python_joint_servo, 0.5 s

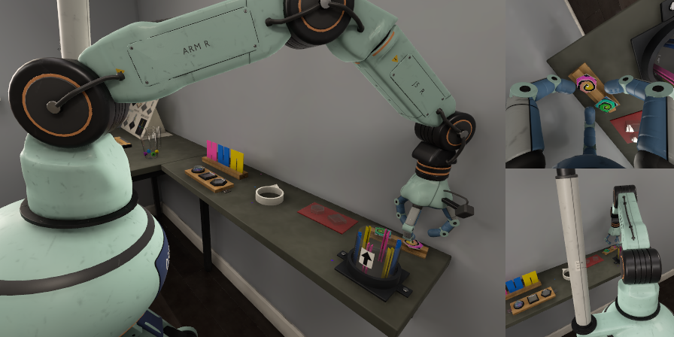R joints 8 56 65 3 49 -154, 623 -90 50, 4 2 -100, -80 60 -2, 47, tips 0 -31 132, 28 16 132, -27 15 132. Torso joints 272. Base. Camera 98 -463 410, 29 88 -36, 95 -31 1
arm.servo_j([0.146, 0.973, 1.141, 0.059, 0.848, -2.680])
arm.gripper.move(0.047)
arm.move_thumb(0.000, -0.031, 0.132)
arm.move_index(0.028, 0.016, 0.132)
arm.move_middle(-0.027, 0.015, 0.132)
torso.move(0.272)
base.move(0.000, 0.000, 0.000)

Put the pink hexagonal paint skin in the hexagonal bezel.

arm.servo_j([0.147, 1.016, 1.122, 0.057, 0.818, -2.679])
